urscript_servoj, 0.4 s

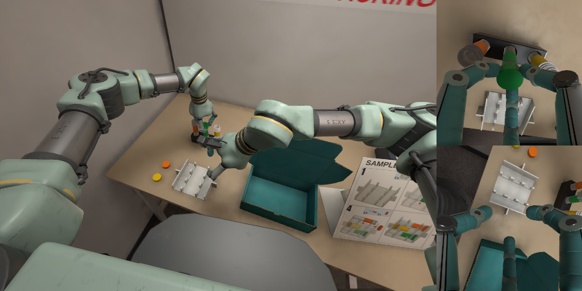R joints 86 20 -88 126 -132 80 -78, 386 75 241, 13 48 -87, 96 -27 0, 51, tips 0 -34 147, 29 17 146, -29 17 146. L joints 87 26 -101 68 -117 85 -37, 640 183 138, 13 -2 -99, 55 -83 9, 28, tips 0 23 146, 20 -9 145, -19 -6 145. Torso joints 434. Base. Camera 107 15 665, 63 12 -77, 19 -98 0
servoj([1.4965, 0.3483, -1.5277, 2.2007, -2.3084, 1.4019, -1.3643]) # right
rq_move(164) # right
set_thumb([0.000, -0.034, 0.147]) # right
set_index([0.029, 0.017, 0.146]) # right
set_middle([-0.029, 0.017, 0.146]) # right
servoj([1.5169, 0.4501, -1.7590, 1.1918, -2.0471, 1.4766, -0.6445]) # left
rq_move(205) # left
set_thumb([0.000, 0.023, 0.146]) # left
set_index([0.020, -0.009, 0.145]) # left
set_middle([-0.019, -0.006, 0.145]) # left
set_torso([0.434])
set_base([0.000, 0.000, 0.0000])

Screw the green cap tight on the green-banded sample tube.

servoj([1.4970, 0.3471, -1.5277, 2.2018, -2.3097, 1.4033, -1.3622]) # right
rq_move(163) # right
set_index([0.029, 0.017, 0.147]) # right
set_middle([-0.029, 0.017, 0.147]) # right
servoj([1.5673, 0.4469, -1.8723, 1.2110, -1.9422, 1.4033, -1.6659]) # left
rq_move(233) # left
set_thumb([0.000, -0.001, 0.134]) # left
set_index([-0.007, 0.002, 0.129]) # left
set_middle([0.005, 0.004, 0.131]) # left
